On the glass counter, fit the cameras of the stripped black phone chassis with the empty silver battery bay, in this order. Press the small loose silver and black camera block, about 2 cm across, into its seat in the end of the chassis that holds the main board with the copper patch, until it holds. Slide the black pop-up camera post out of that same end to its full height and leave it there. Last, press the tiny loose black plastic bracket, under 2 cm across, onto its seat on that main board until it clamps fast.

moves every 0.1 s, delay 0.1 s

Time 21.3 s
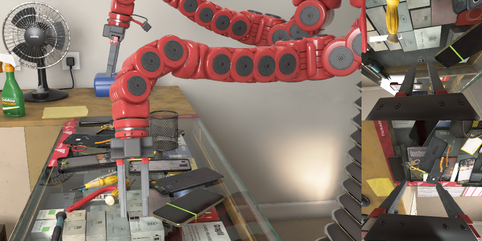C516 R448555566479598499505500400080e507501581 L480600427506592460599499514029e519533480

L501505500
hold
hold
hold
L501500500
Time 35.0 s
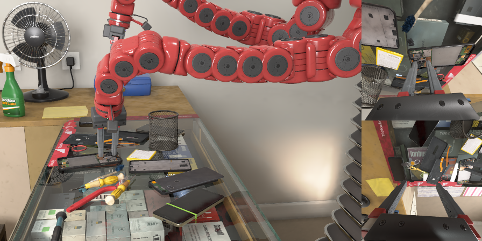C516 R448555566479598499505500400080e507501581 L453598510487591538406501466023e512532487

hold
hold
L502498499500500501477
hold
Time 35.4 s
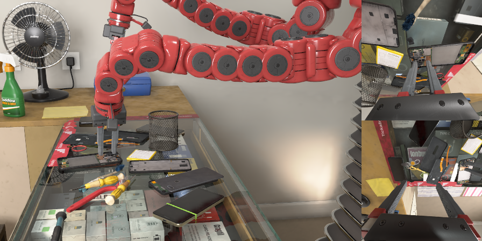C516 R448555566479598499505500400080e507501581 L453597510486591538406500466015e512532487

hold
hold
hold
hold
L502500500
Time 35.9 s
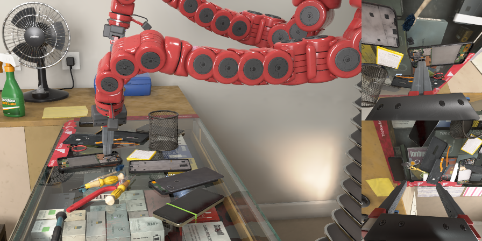C516 R448555566479598499505500400080e507501581 L453597510486591538406500466000e513533487

L502502500
L501504500
L501506500
L501506500
L502507500
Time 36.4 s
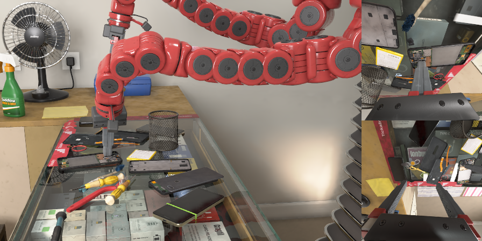C516 R448555566479598499505500400080e507501581 L453598510486591538406500466000e512534487

L502508500
hold
L501505500
L501502500
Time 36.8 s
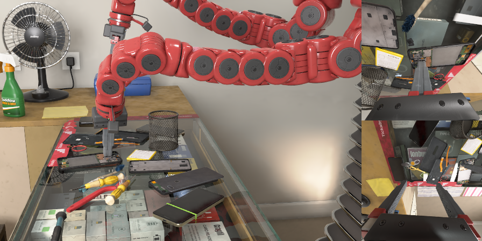C516 R448554566479598499505500400080e507501581 L453598510486591539406500466000e513534486

L501499500500499499500
L501496500
L501495500500499500523
L501495500500500500500
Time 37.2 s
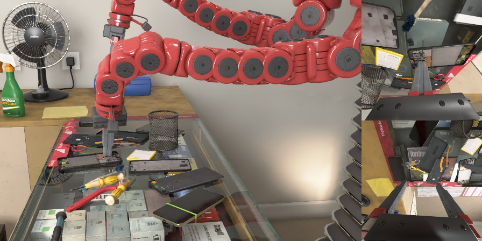C516 R447555566479598499505500400080e507501581 L453598510486591538406501465002e512533487

hold
hold
hold
hold
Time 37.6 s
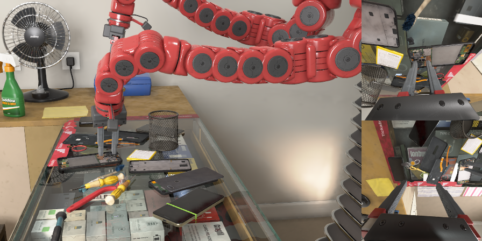C516 R448555566479598499505500400080e507501581 L453598510487591538406501466023e512533487

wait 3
L502500500
L502502500500500501500
L501503500
L501503499
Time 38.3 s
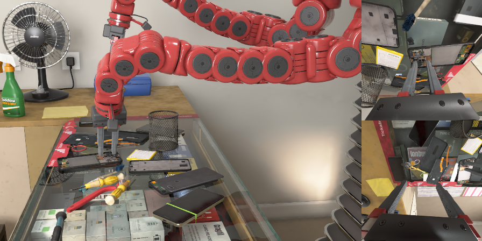C516 R448555566479598499505500400080e507501581 L453598510486591538406500466023e513534487

hold
hold
hold
L502499500500500500493
hold
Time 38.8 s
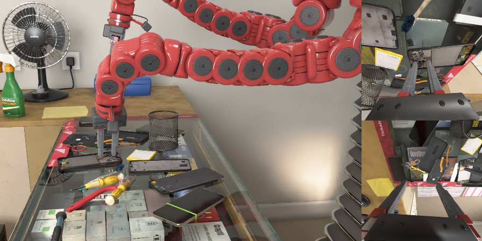C516 R448555566479598499505500400080e507501581 L453599510486591538406500466023e513534486

hold
L501500500500500500493
hold
hold
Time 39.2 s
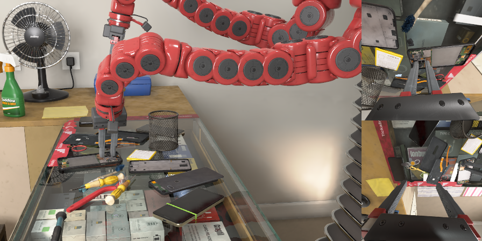C516 R448555566479598499505500400080e507501581 L453599510486591538406500466017e512534486

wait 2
L501499500
L501497500
L501495500
L501494500
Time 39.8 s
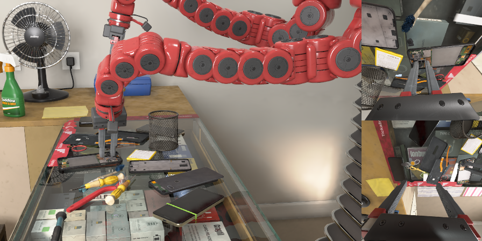C516 R448555566479598499505500400080e507501581 L453599510486591538406500466017e512533487

hold
hold
hold
hold
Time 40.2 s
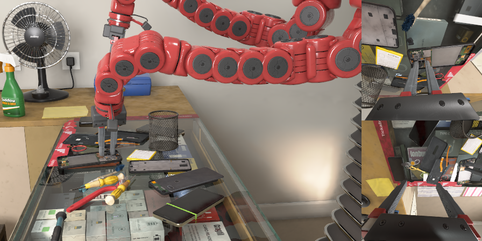C516 R448555566479598499505500400080e507501581 L453598510486591538406500466017e512533487

hold
hold
L502498499
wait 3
L501499501
L500500503
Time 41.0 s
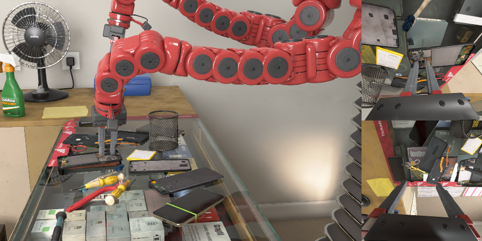C516 R448555566479598499505500400080e507501581 L453598510486591538406500466017e512533486

L500502503
L500502502
hold
L501499501500500501510
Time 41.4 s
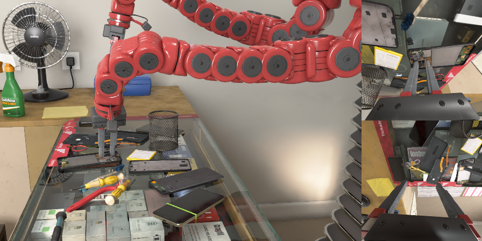C516 R448555566479598499505500400080e507501581 L452599510486591538406500466017e512533487

L502499501500500501507
hold
hold
L502499499
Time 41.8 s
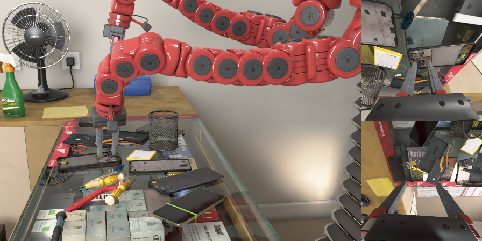C516 R448555566479598499505500400080e507501581 L453598511485591538406499466024e513534487

L502494499500499500500e498490502
L502490500501497499500e499490501
L502489501502486497500e505497506
L503492501503474495500
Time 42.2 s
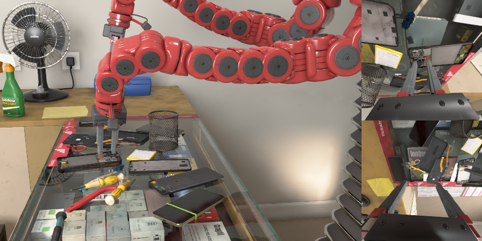C516 R448555566479598499505500400080e507501581 L453596511484591538409501459024e513533488

L504494501504463493500
L505495501504458492495
L506496501506457492500
L505496501506456493486e521501521
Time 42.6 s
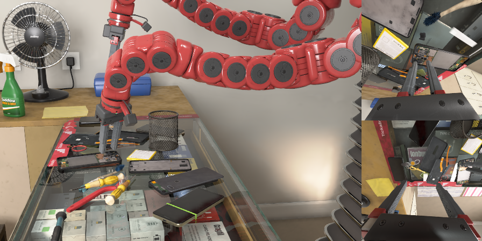C516 R448555566479598499505500400080e507501581 L454595511475591534437511423012e519537492

L505497500507456494500
L505496501508456495496e522502519
L504495501508459496500e520508510
L504496501507464497495e517514503
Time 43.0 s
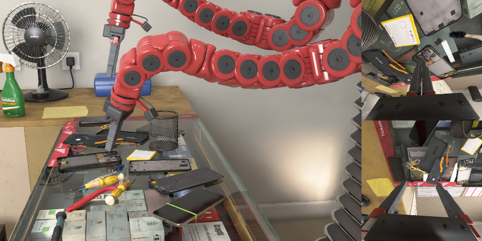C516 R448555566479598499505500400080e507501581 L455594511467590528475520405002e527538498

L503498500505473498500e511512501
L503499501504481498500
Le502505499
hold
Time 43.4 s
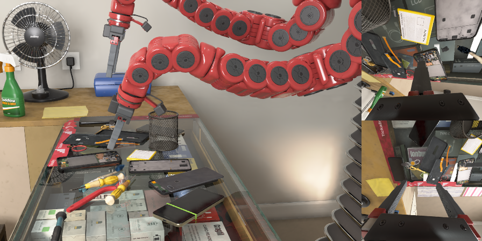C516 R448555566479598499505500400080e507501581 L455594512462590523501526403000e531541498

hold
hold
hold
L501502500
L502506500500499500500e499509496
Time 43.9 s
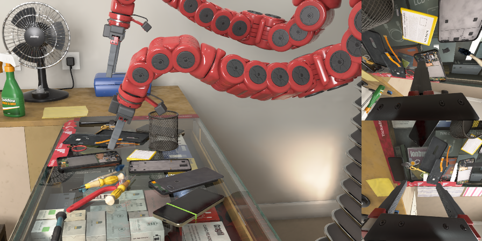C516 R448555566479598499505500400080e507501581 L455594512462590523501526403000e530542498

L502510500e501513493
L502511500e501515491
L502510500e500513492
L502509500e499512493
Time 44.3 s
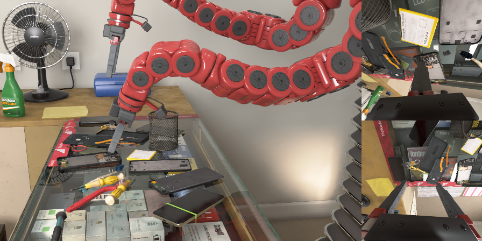C516 R448555566479598499505500400080e507501581 L456598512462590523502525403000e531546495

L503504501e499510493
L504502501e499508494
L506501502e500508493
L507502502e503508492
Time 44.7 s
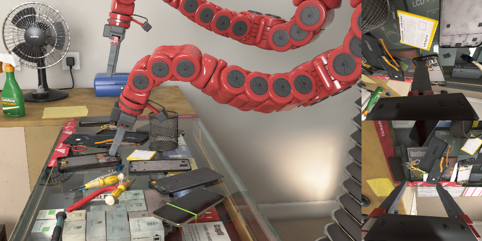C516 R448555566479598499505500400080e507501581 L456598512462590523502525403000e531548493

L508501502e502508492
L507501502e500507494
L504496501e498503496
L500491500e494499498
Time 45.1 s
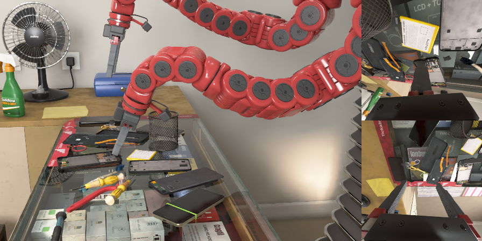C516 R448555566479598499505500400080e507501581 L458598513462590523502525403000e532550490

L497487499e493494501
L496485499e492491504
L498489498e495492504
Le497496503
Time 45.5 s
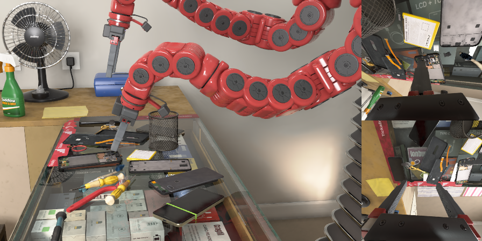C516 R448555566479598499505500400080e507501581 L457595512462590523502526403000e530548490

hold
hold
hold
L501498498499504501500
L502499496498510501510
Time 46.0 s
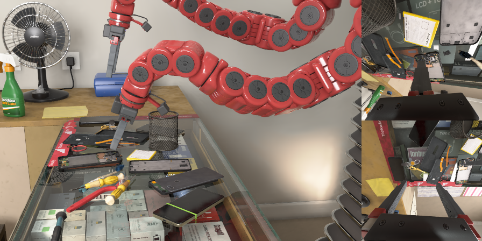C516 R448555566479598499505500400080e507501581 L457594512462590523502525403000e530548490

L503499492496519501508
L505500488494528501510
L506499486492535502500
L506499485491540503508
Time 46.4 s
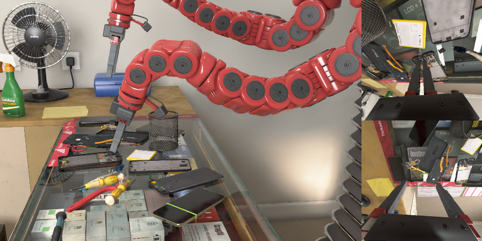C516 R448555566479598499505500400080e507501581 L458595509468591527476520405010e527547487

L507500484490542503500
L508500484490542502504
L507499484490542502500
L507499484490542502503
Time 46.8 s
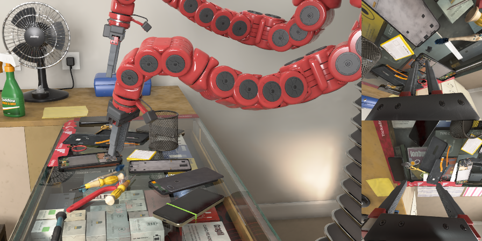C516 R448555566479598499505500400080e507501581 L460595504478593530435509424018e522544485

L507500485490539502500
L505499486492533503500e487481505
L505499489494525502500e491482507
L505500493496517501500e494485508
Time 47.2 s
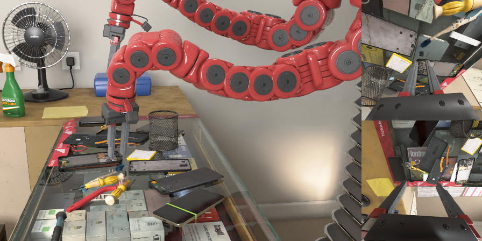C516 R448555566479598499505500400080e507501581 L461596500488595527411502455021e518539485

L502498497497510501500
hold
hold
L501499499
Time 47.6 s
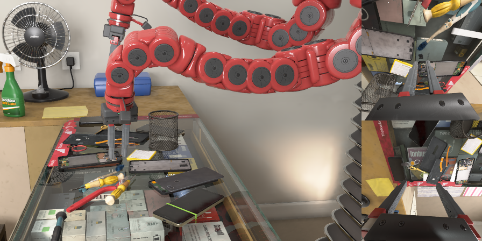C516 R448555566479598499505500400080e507501581 L462595499490596526407500463021e518536486

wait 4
L501499500
hold
hold
L502503500
L503507500500501500500e500501503
L503511500e500501505
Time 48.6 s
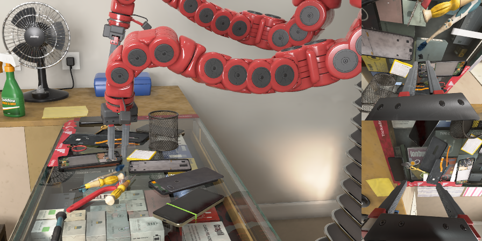C516 R448555566479598499505500400080e507501581 L462597499490596526407500463021e518537486

L503511501e500499507
L502510501e499498507
L502508500e499497506
L502505500
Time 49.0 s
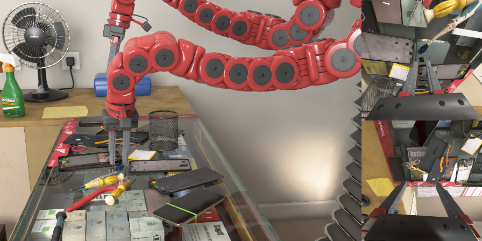C516 R448555566479598499505500400080e507501581 L462600499490596526407500464021e518537488

hold
hold
L501501499500500500497
hold
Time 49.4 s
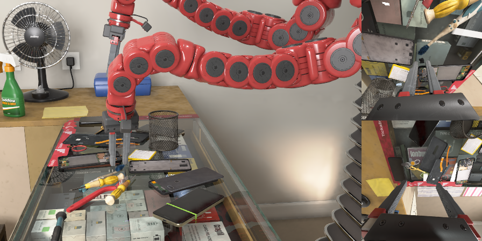C516 R448555566479598499505500400080e507501581 L462600499490596526407500464021e518536489

hold
L501501499500500500497
hold
L501501500500500500497
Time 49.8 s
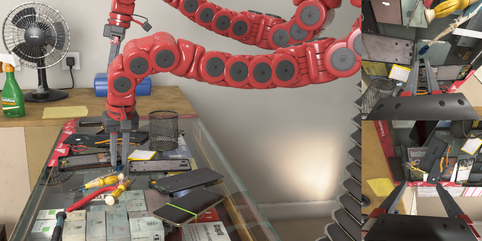C516 R448555566479598499505500400080e507501581 L462600499490596526407500464016e518536489

hold
L501501500500500500497
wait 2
L501500500
L501497499
L501493499e498490503
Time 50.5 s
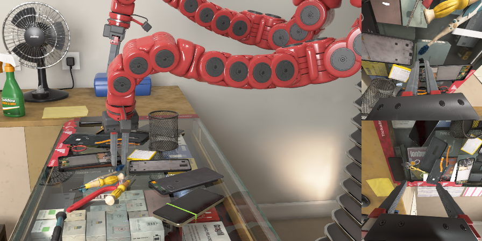C516 R448555566479598499505500400080e507501581 L462600499490596526407500464014e518536489

L501489499e498484505
L501487500e497482506
L502490501
hold
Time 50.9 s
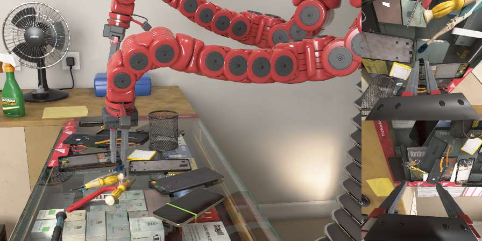C516 R448555566479598499505500400080e507501581 L462597499490596526407500464013e518532490

hold
hold
L500496501500498500495
L497493503500495500500e496487507
L490492511500485500500e495476518
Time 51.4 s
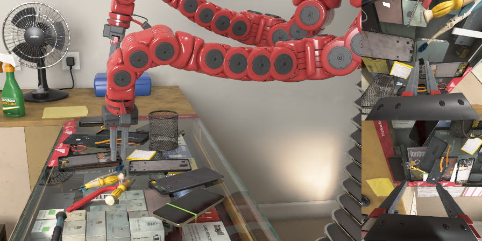C516 R448555566479598499505500400080e507501581 L462597499490596526407500463013e518531491

L483493519500475500500
L476494527499466500500e495482530
L473495529499461501500
L474495527499462501500
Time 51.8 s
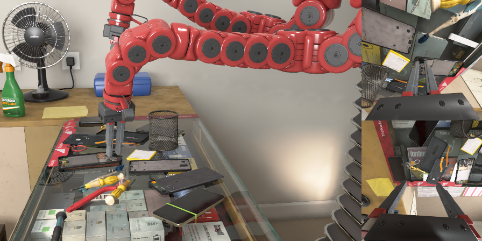C516 R448555566479598499505500400080e507502581 L456595505484596522420501439013e516524500

L476495523500467501500
L483495518500475501500
L488496511500483501500
L495498505500490501500
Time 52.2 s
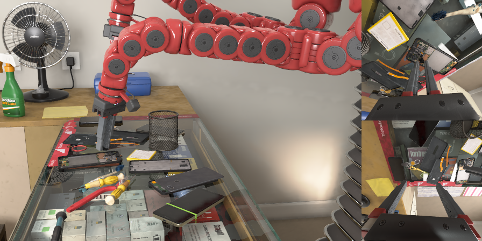C516 R448555566479598499505500400080e507502581 L448594513476596514448500414013e514522506

hold
L501499500
hold
hold
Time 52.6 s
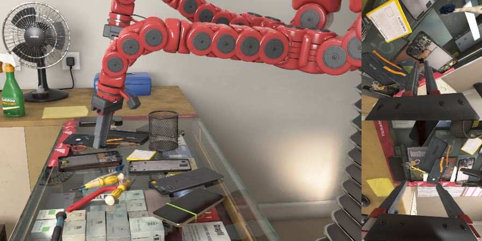C516 R448555566479598499505500400080e507502581 L447594513476596513452500412013e514522507

hold
L503504499
L504508499501501500500
L504512499
L503512499
L502510500
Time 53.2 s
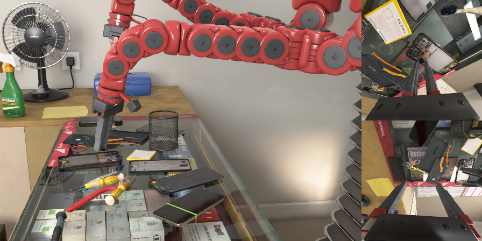C516 R448555566479598499505500400080e507502581 L448597513476596514451500413013e514523507

L502509500
L502507500
L502507500
hold
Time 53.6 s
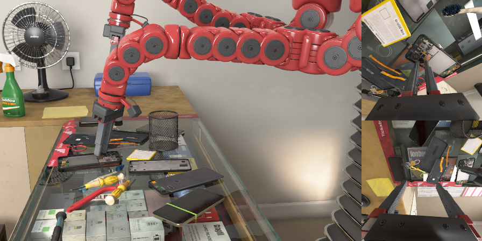C516 R448554566479598499505500400080e507502581 L448599513475596514451500413013e514525506

L502506500
L502503500
L502499500
L502496500500500499500
